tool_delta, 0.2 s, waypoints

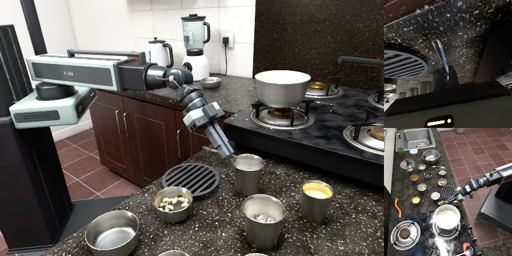R 79 381 670, 49 71 -51, 72 0 69, 6. Camera 429, -2 41 91, 100 5 0

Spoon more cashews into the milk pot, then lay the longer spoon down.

R480500480500500500494
